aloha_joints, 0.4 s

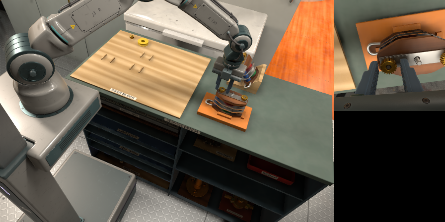R joints 42 57 -23 71 23 57 117, 430 -521 931, 0 -1 -100, -8 -100 1, 33. Torso joints 586. Base. Camera -315 -535 1585, 62 20 -76, 38 -92 7
[0.726, 0.988, -0.410, 1.241, 0.400, 0.988, 2.038, 0.30, 0.586, 0.000, 0.000, 0.000]

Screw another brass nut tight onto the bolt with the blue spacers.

[0.829, 0.961, -0.219, 1.242, 0.213, 0.958, 1.245, 0.30, 0.586, 0.000, 0.000, 0.000]
